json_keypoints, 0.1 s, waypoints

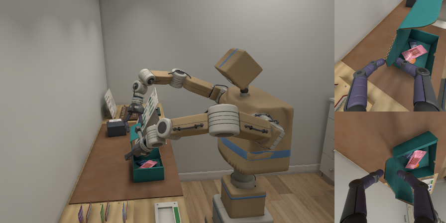R 565 -160 168, 22 42 -88, -88 47 1, 30, tips 0 -24 146, 0 23 146. L 550 131 162, 40 -65 -64, -85 -53 0, 24, tips 0 20 146, 0 -20 146. Base. Camera 487 1186 693, -8 -95 -30, -100 9 -3
{"right": {"points": [539.0, -209.7, 273.7, 586.9, -171.6, 167.5, 542.8, -148.0, 167.8], "thumb": [0.0, -23.8, 145.7], "index": [0.0, 22.9, 146.4]}, "left": {"points": [501.7, 209.1, 239.2, 531.7, 119.5, 162.1, 568.9, 142.6, 162.2], "thumb": [0.0, 20.3, 145.8], "index": [0.0, -20.1, 146.2]}, "base": [0.0, 0.0, 0.000]}

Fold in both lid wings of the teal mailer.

{"right": {"points": [542.5, -201.9, 259.1, 591.9, -164.5, 153.3, 547.9, -140.3, 153.2], "thumb": [0.0, -24.3, 145.7], "index": [0.0, 22.7, 146.4]}, "left": {"points": [506.0, 197.6, 228.7, 536.9, 108.1, 151.8, 573.9, 131.7, 151.8], "thumb": [0.0, 20.2, 145.7], "index": [0.0, -19.7, 146.1]}, "base": [0.1, 0.2, 0.000]}
